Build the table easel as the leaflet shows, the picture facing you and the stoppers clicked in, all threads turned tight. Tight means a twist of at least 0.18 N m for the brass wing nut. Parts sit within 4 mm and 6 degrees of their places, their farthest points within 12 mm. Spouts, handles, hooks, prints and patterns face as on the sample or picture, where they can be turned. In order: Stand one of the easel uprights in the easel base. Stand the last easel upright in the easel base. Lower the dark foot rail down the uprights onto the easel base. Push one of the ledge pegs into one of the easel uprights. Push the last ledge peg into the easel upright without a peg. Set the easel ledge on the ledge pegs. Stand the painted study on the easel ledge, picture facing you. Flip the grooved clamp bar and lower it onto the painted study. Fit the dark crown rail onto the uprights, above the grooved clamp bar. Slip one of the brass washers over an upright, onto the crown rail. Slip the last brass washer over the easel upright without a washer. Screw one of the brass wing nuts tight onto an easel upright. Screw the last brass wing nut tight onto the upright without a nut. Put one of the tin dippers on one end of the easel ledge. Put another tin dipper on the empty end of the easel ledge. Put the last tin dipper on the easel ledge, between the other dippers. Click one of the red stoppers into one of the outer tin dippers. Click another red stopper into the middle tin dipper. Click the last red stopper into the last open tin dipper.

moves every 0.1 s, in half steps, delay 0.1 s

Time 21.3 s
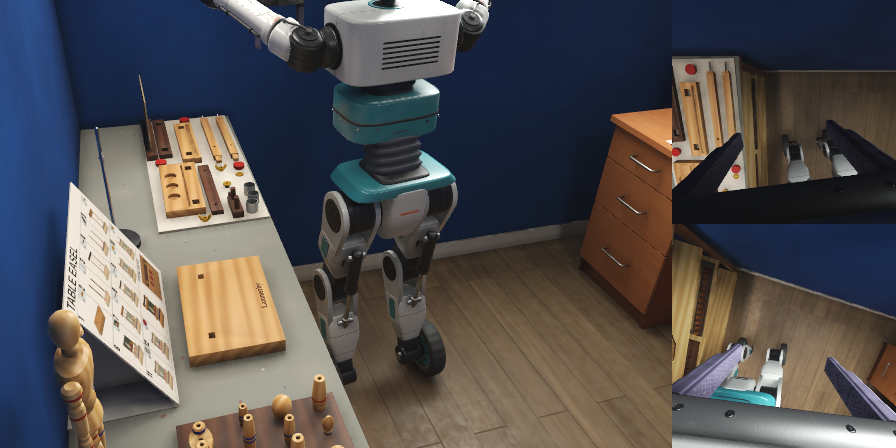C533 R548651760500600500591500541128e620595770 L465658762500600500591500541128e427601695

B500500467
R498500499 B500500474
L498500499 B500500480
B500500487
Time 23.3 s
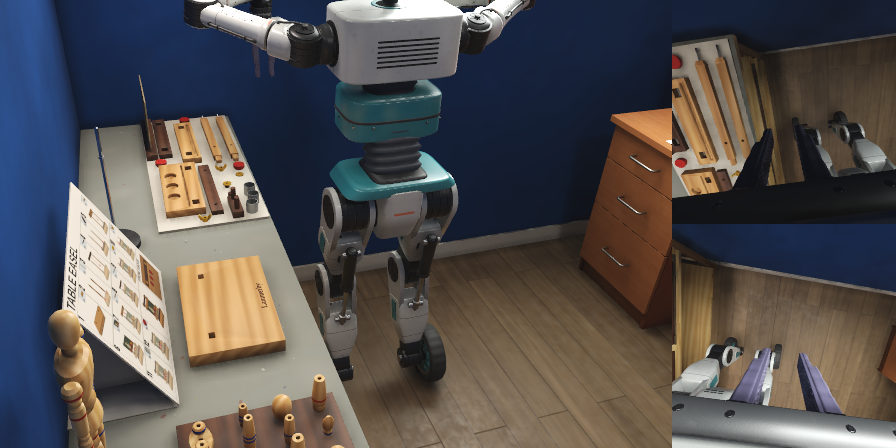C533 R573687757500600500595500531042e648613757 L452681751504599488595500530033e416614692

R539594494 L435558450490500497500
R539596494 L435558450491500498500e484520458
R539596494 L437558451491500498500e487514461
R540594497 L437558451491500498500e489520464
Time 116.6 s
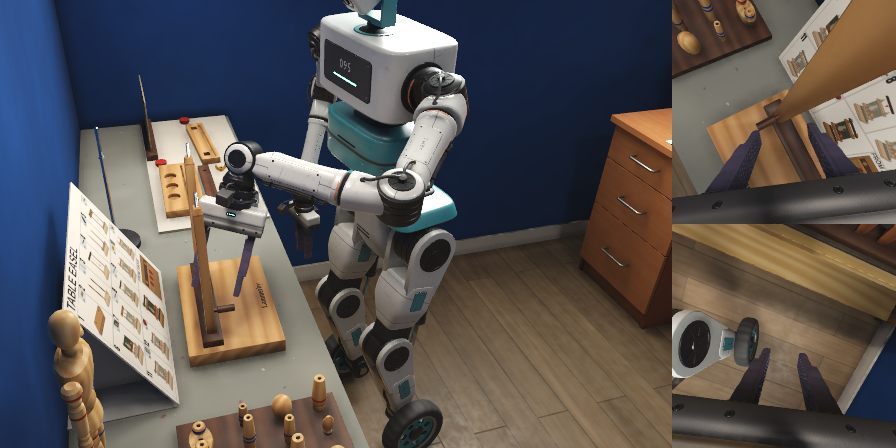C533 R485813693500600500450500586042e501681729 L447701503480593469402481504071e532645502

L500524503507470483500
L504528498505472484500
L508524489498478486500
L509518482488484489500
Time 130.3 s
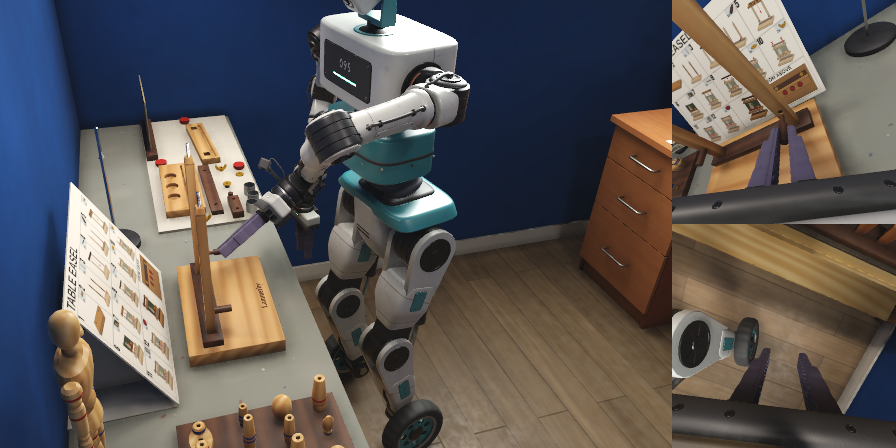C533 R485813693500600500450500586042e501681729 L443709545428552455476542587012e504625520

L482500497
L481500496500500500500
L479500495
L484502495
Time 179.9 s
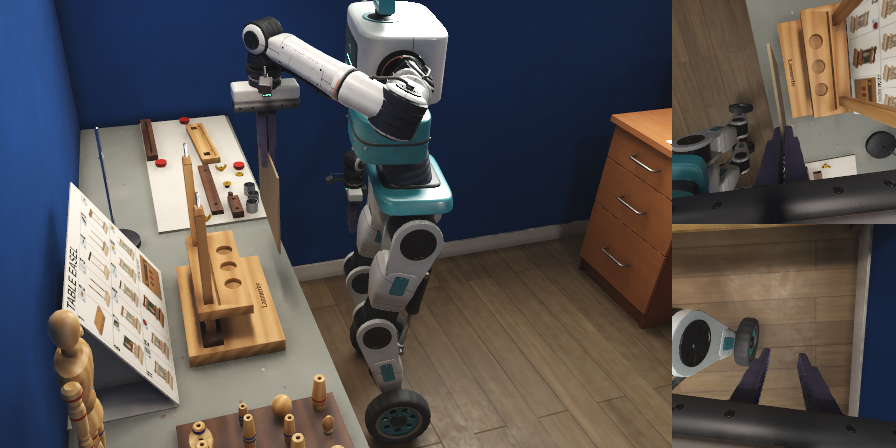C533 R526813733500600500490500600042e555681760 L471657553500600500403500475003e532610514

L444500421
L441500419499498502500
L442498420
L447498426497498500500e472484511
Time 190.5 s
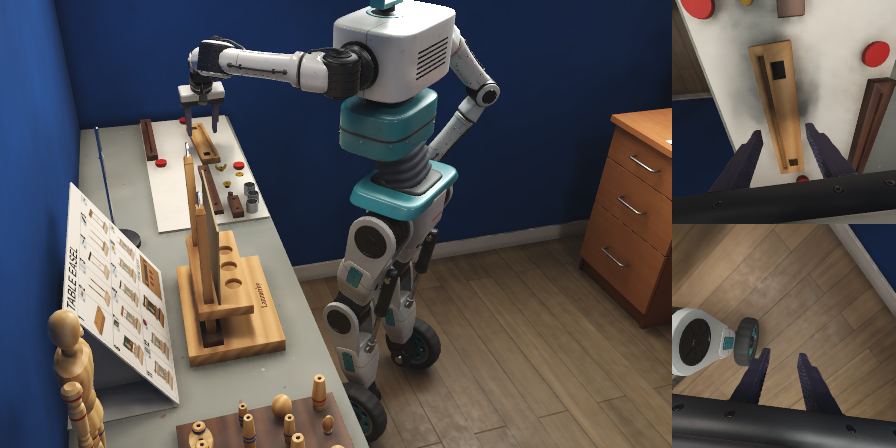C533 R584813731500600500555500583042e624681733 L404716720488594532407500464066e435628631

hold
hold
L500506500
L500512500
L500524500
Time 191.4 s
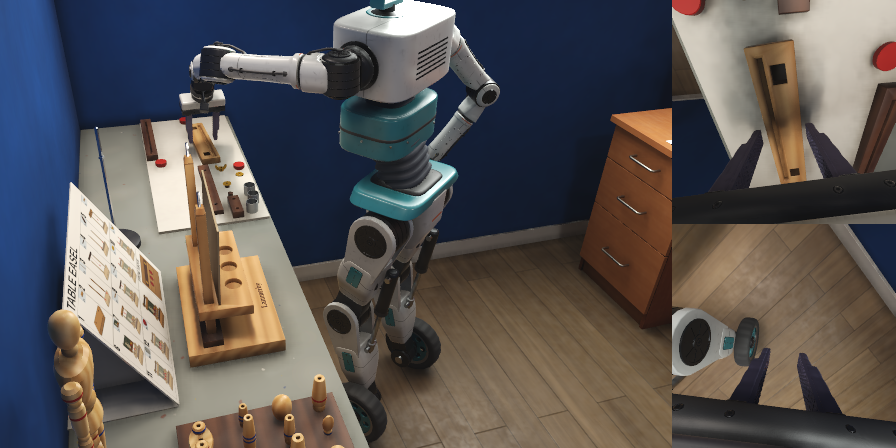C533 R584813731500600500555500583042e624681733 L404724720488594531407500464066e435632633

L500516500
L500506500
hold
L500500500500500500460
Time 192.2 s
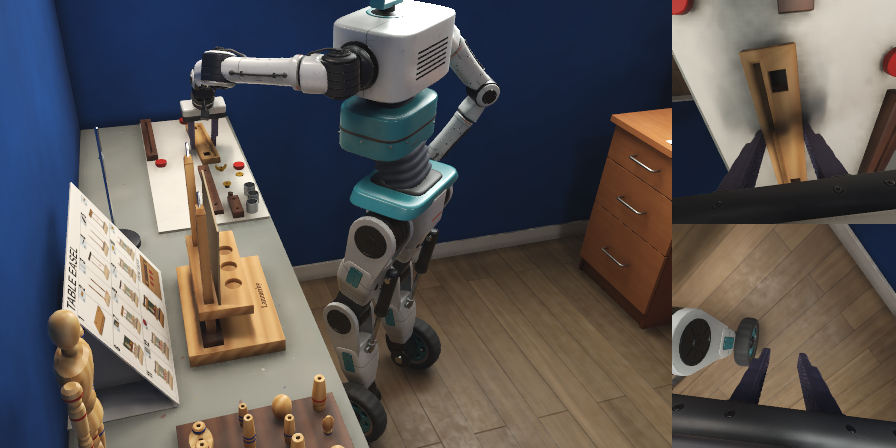C533 R584813731500600500555500583042e624681733 L404728720487594532407500464055e436634633

L500494500500500500490
L500486500500500500490
L500470500
L502458501
L509450502500506500500
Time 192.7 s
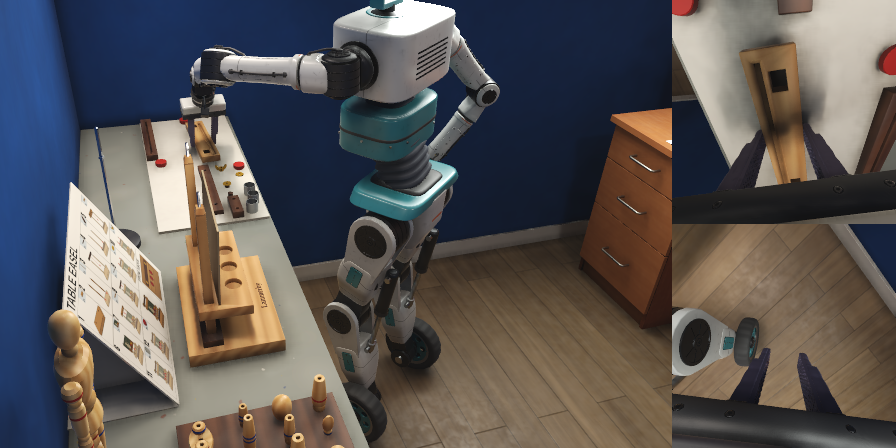C533 R584813731500600500555500583042e624681733 L404725720487594532407500464055e435632633

L517448500501512498500
L530450500500520500500
L540454502500526500500
L548456503500530500500
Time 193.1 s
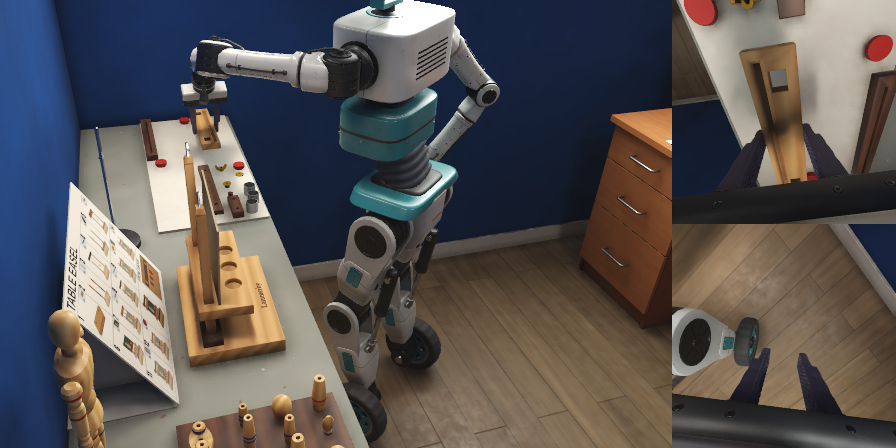C533 R584813731500600500555500583042e624681733 L408714720490594533404500473055e434626629

L550458502500532500500
L552458504500534500500e499476492
L553458502501534498500e499478492
L552458501501534498500
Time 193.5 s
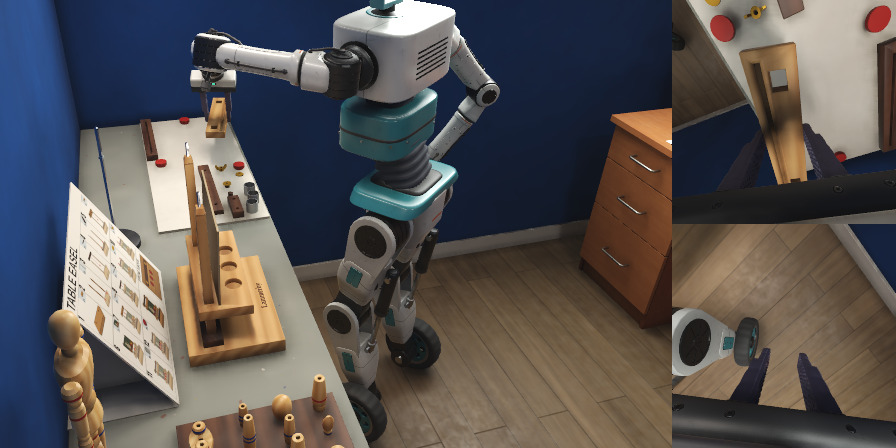C533 R584812731500600500555500583042e623681733 L419704721498594534400499497055e433621626

L552458501500534500500
L550456502500534500500
L553458502498534499500
L553458502500534500500
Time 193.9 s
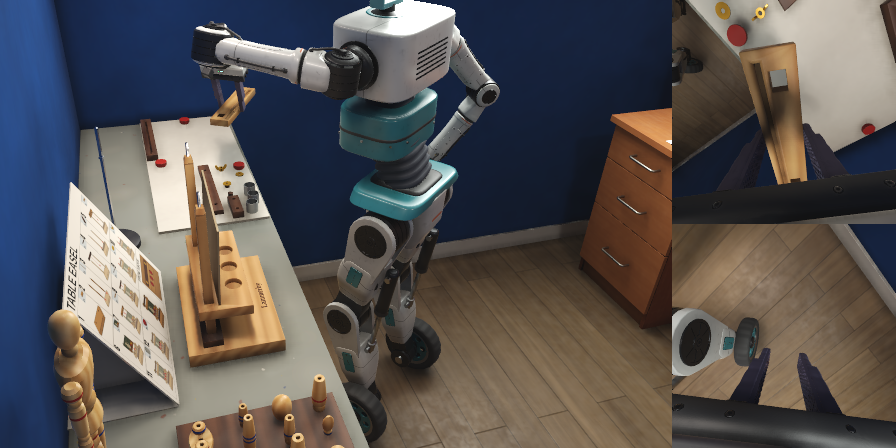C533 R584813731500600500555500583042e624681733 L431695721508594534403500523055e433617625

L553456502500534500500
L552456501500534500500
L550458500501534498500
L546464499501530498500
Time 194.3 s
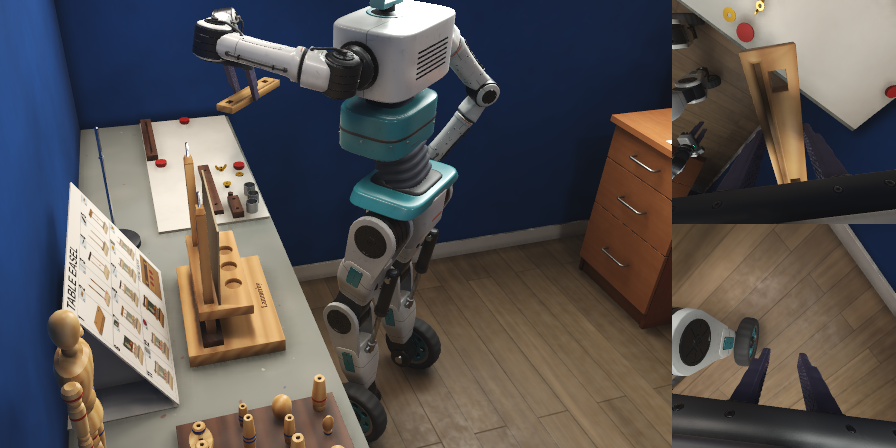C533 R584813731500600500555500583042e624681733 L442685722516594530412499548055e434614627

L540468500500526500500
L529476501500518500500
L514486501500510500500
L506494499
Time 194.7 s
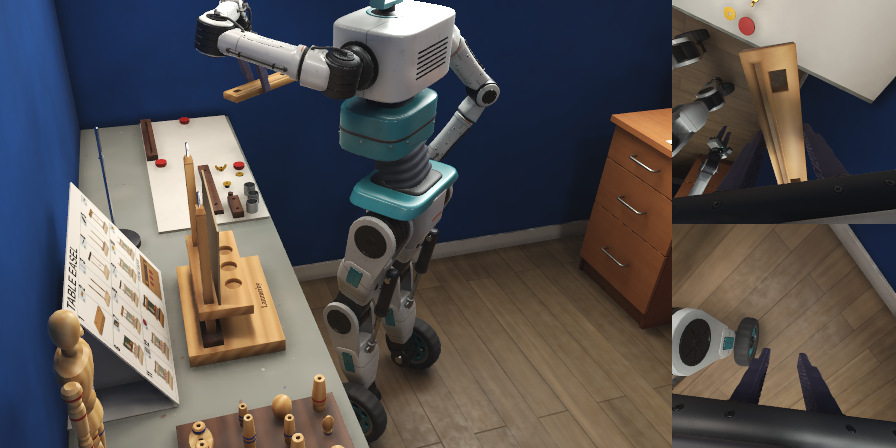C533 R584813731500600500555500583042e624681733 L451679722522594527424499565055e435612629

hold
hold
B500500501
B500500506
B500500514
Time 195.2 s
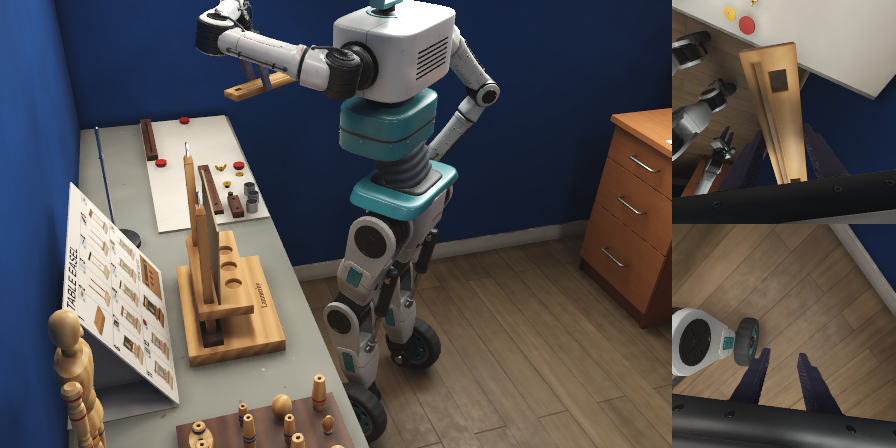C533 R584813731500600500555500583042e623681733 L452678722522594526425499566055e435612629

B500500525
B500500536
B500500545
B500500553
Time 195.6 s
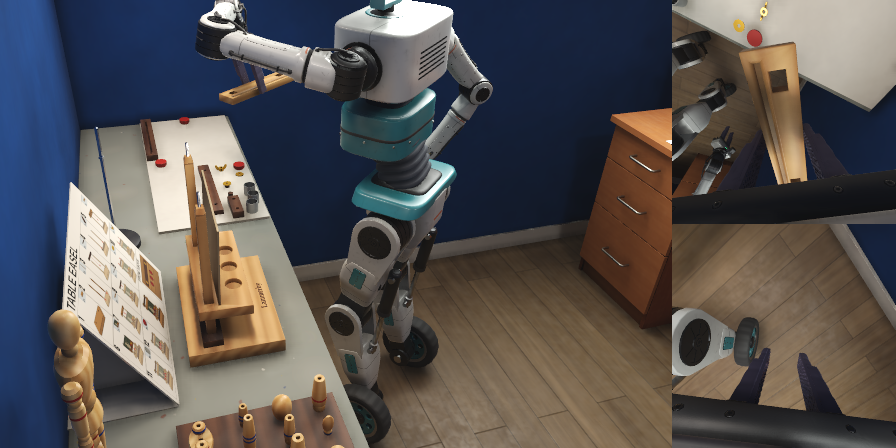C533 R578813733500600500549500587042e617681738 L447678714520594528420499560055e437612620

R497500500 L500498497 B500500560
B500500566
B500500571
B500500575
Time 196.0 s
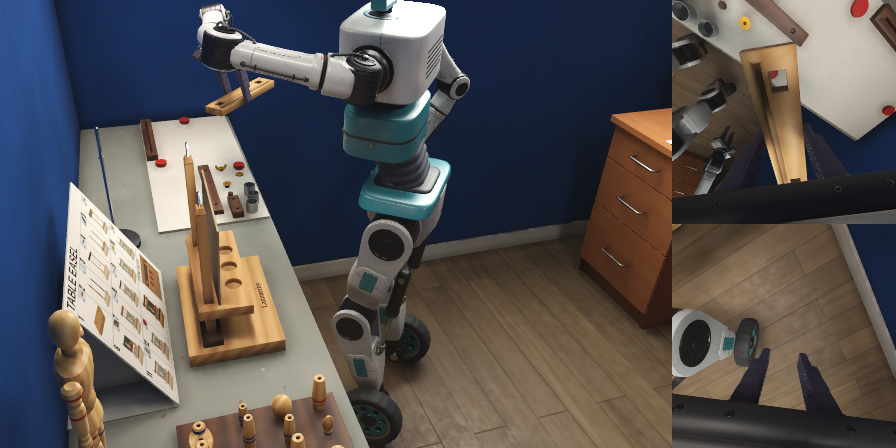C533 R564813736500600500535500594042e600681749 L438678697516594531412499547055e444612600

B500500577
B500500578
B500500577
B500500574
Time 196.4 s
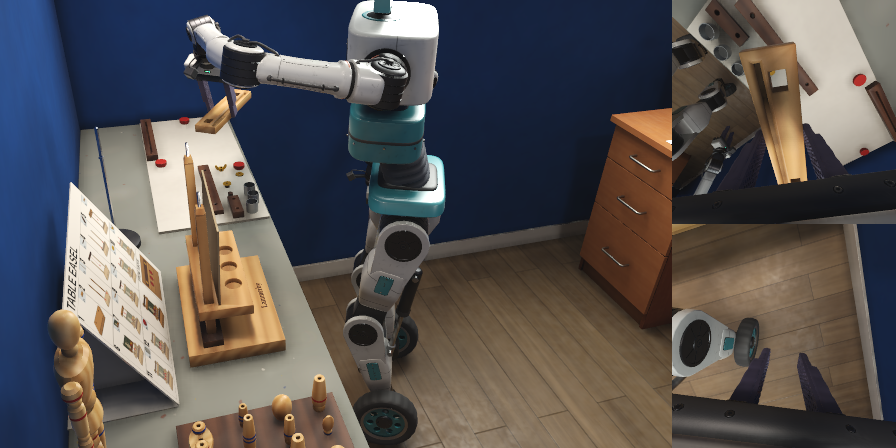C533 R542813736500600500509500600042e575681757 L430678665507594534403499522055e459612575

B500500570
B500500565
B500500559
B500500552
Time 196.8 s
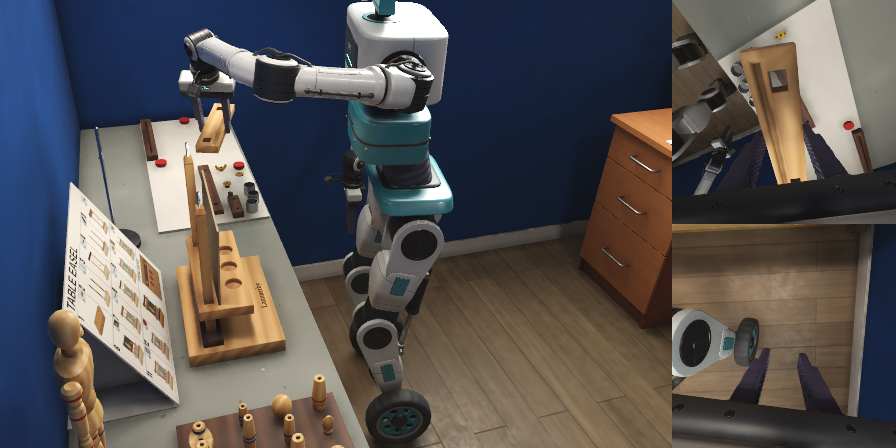C533 R523813732500600500487500599042e551681760 L429678638500594535400499500055e478612557

B500500543
R502500501 B500500533
L500500503 B500500524
B500500514
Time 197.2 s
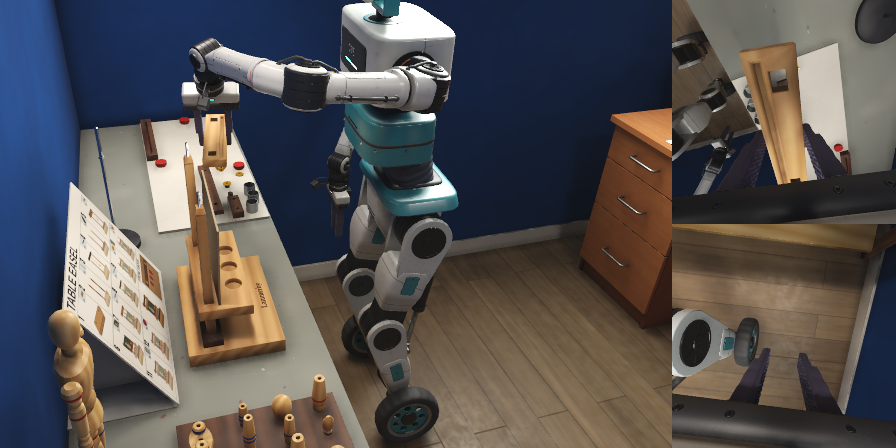C533 R512813727500600500474500596042e536681759 L432678621495594534401499487055e491612548

L499498502
L499498502
hold
hold
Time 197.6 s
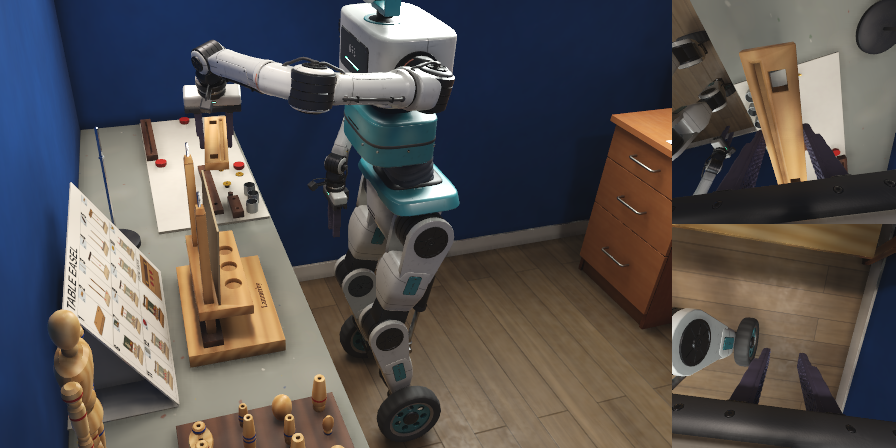C533 R510813726500600500471500596042e534681758 L433678619494594534401500484055e494612547

hold
R501490496500502497500
R500476490498506496500
R500452483496514492500
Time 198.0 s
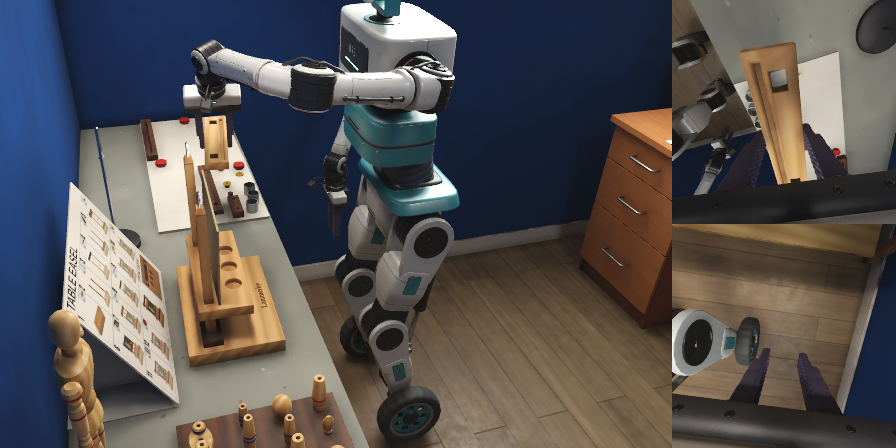C533 R510811726501600500472501596042e533681759 L433678619494594534401499484055e494612547

R502432477495520486500
R503416470493522482500
R500406463494526481500e482458534
R501400461493528480500e482458531
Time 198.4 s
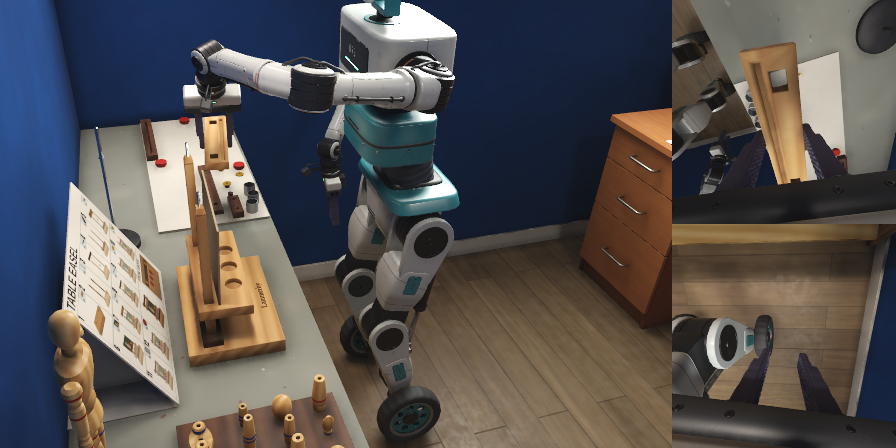C533 R511795720511599495488507599042e530673766 L433678619494594534401499484055e494612547

R501400461493528480500
R501400461493526480500
R501400461493528480500
R501398461493528480500e472452524
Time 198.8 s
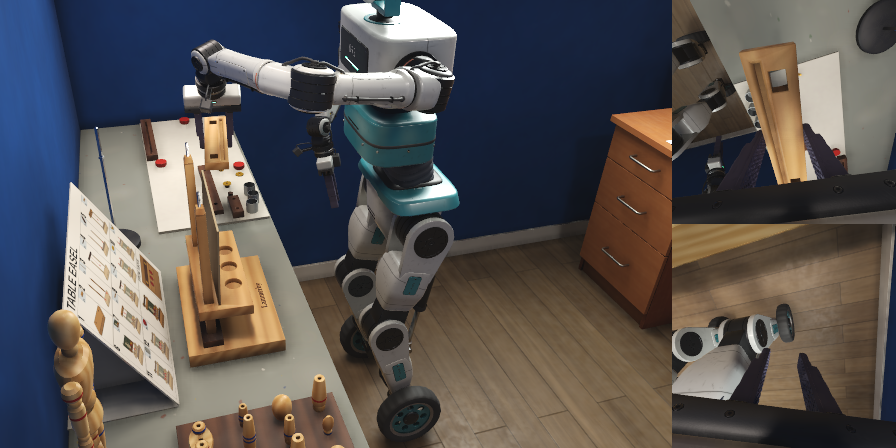C533 R511772711524596486510512599042e526664772 L433678619494594534401500484055e494612547

R501398461491528478500e472450521
R497400460490526480500e467448521
R491404458487524483500
R480414460484518488500
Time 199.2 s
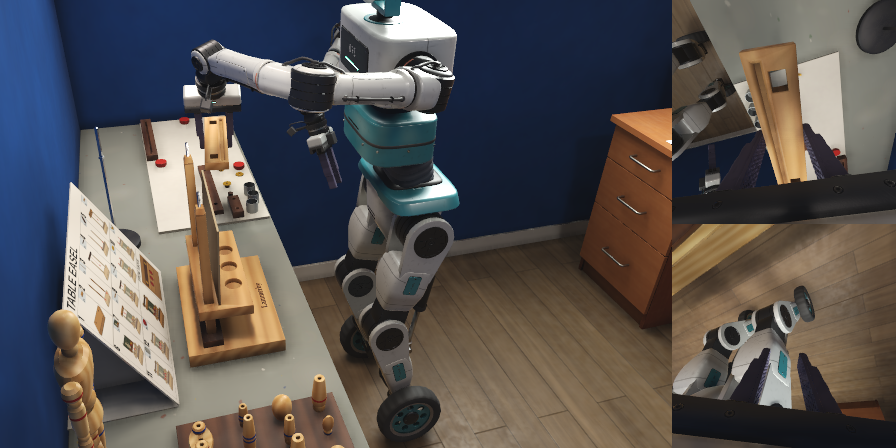C533 R510750703533591474532515594042e519653777 L433678619494594534401500484055e494612547

R468424462478510493500e466440512
R454434461470504500500e498468506
R444440461465500504500e537512500
R439444465464498506500e556544494
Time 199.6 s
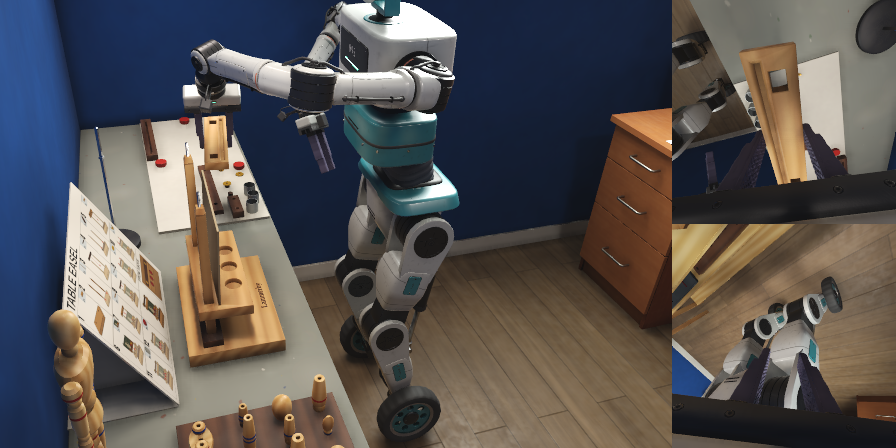C533 R502734694534583456538530587042e513641780 L433678619494594534401500484055e494612547

R438446467464498508500e540546490
R439444465464498508500e514534491
R441444466464496508500
R441444466464496508500
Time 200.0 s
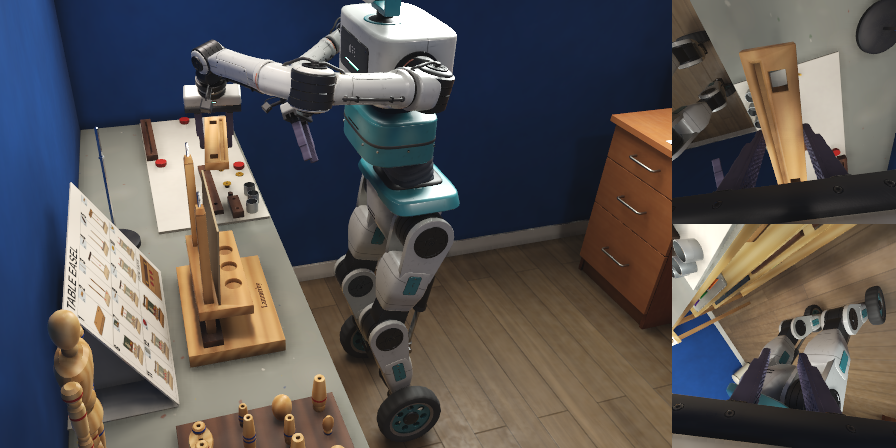C533 R489721687531570436534555576042e521650778 L433678619494594534401499484055e494612547

R441444466462498507500
R442442467462498507500
R442442467464496508500
R441444469466498509500
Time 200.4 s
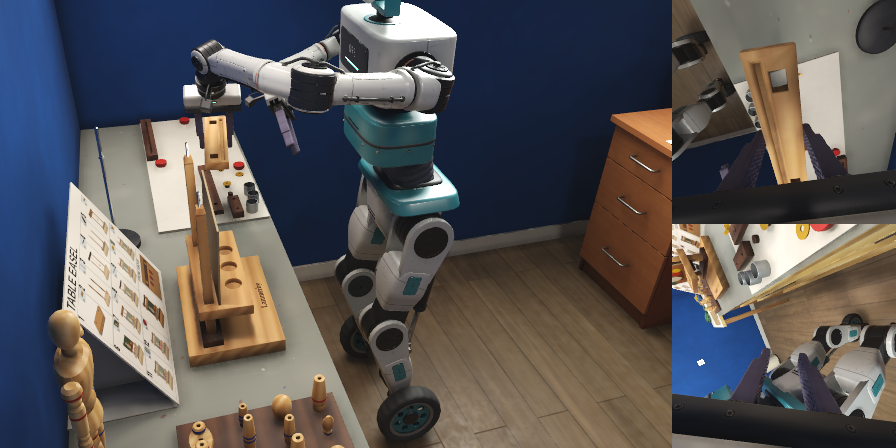C533 R476708679530551419528576559042e518657776 L433678619494594534401499484055e494612547

R438444469466498509500
R433444470467500511500
R423446470469502512500
R414450472469504515500
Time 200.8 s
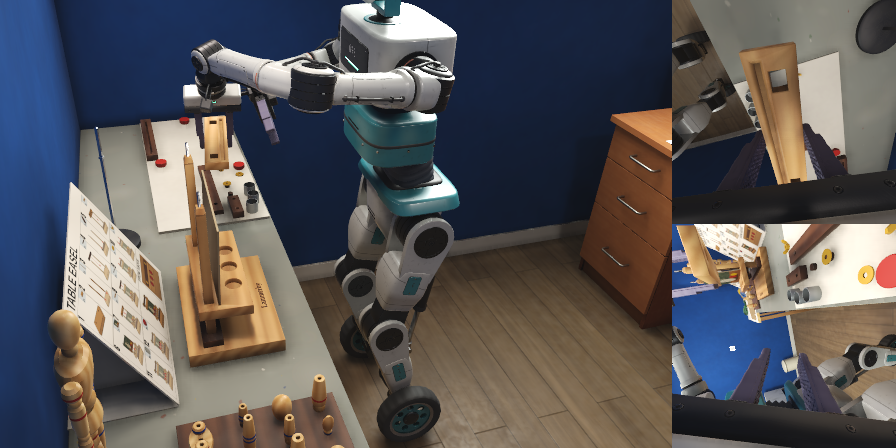C533 R462696672528531409521590537042e511667769 L433678619494594534401499484055e494612547

R409450472471508519500
R406450473473510520500
R406452473474508518500
R415456474475508517500
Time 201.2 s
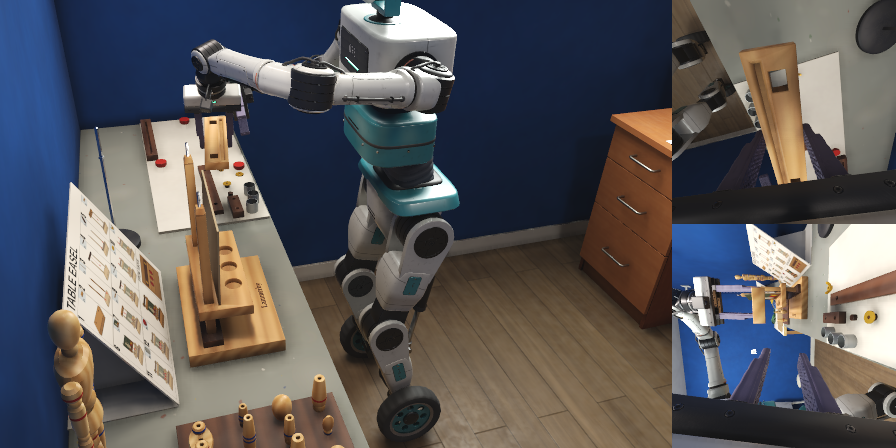C533 R441685666521513403509598515042e500677758 L433678619494594534401499484055e494612547

R428462479478508513500
R449474488486506509500
R469484492492504507500
R485492497e493508485
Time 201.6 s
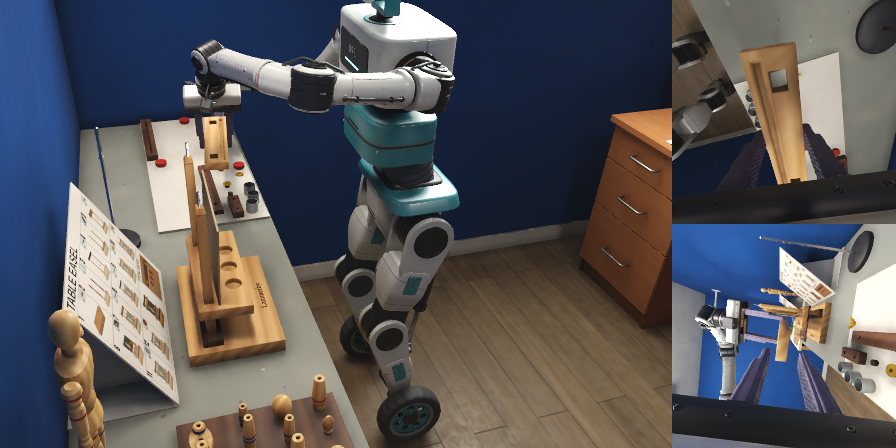C533 R428678662517501401501600502042e490682748 L433678619494594534401499484055e494612547

Re502506491
hold
hold
hold
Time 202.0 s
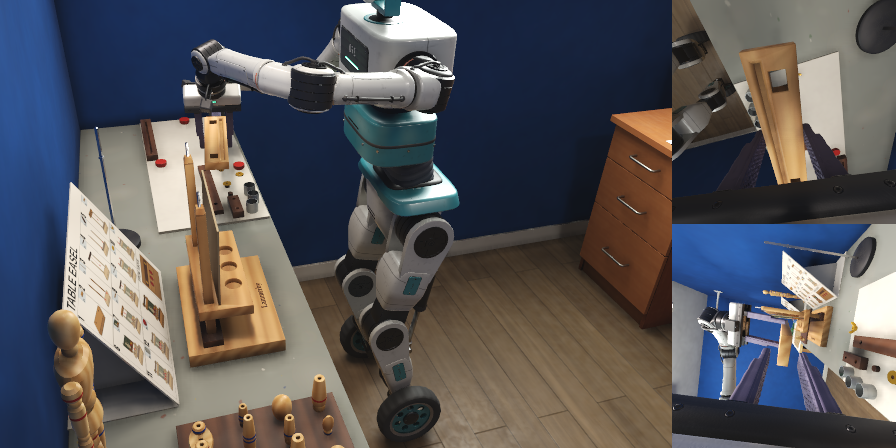C533 R426677662516500401500600500042e489683746 L433678619494594534401499484055e494612547

hold
R502500494
R502500487
R503500472
R504500461
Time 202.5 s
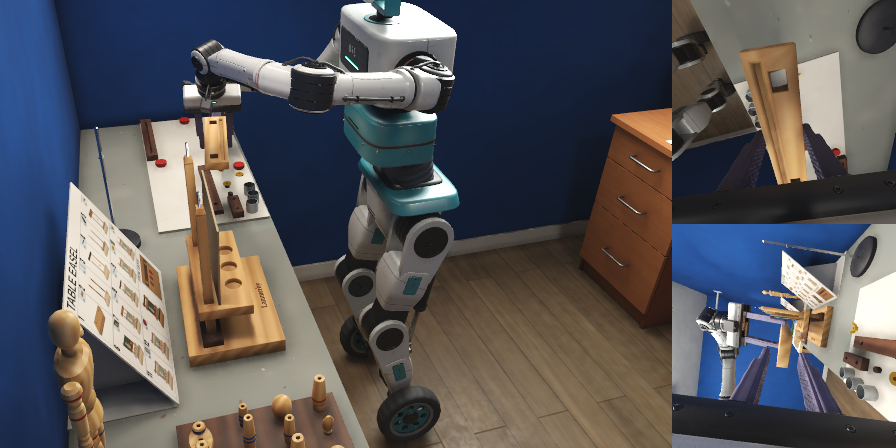C533 R427677660515501401500600501042e489683745 L433678619494594534401500484055e494612547

R507500453
R508500449
R507498450499500502500
R506500458
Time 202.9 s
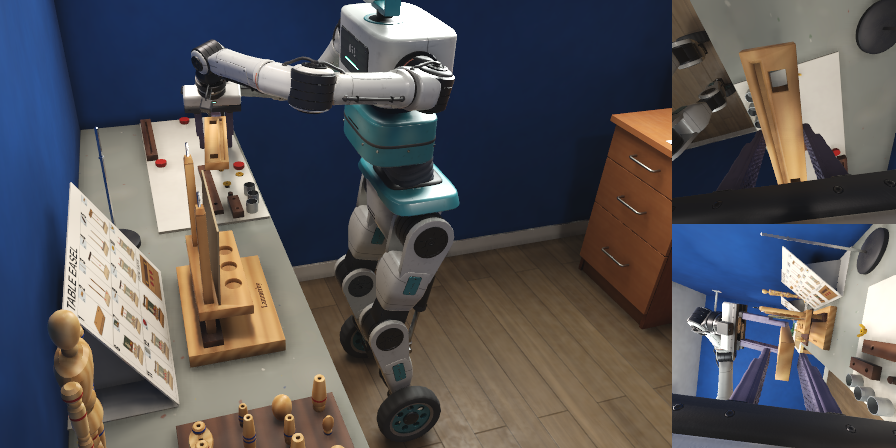C533 R428677649516500401500600500042e488685741 L433678619494594534401499484055e494612547

R505500469
R503500482
hold
R501500498
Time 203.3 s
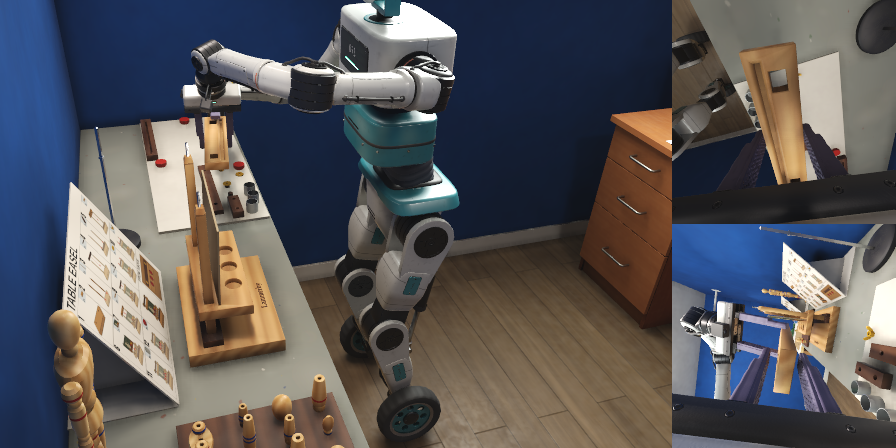C533 R429677643516500401499600500042e487687738 L433678619494594534401499484055e494612547

R500500500500500500460
R500500500500500500460
R500500500500500500460
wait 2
R500500500500500500474
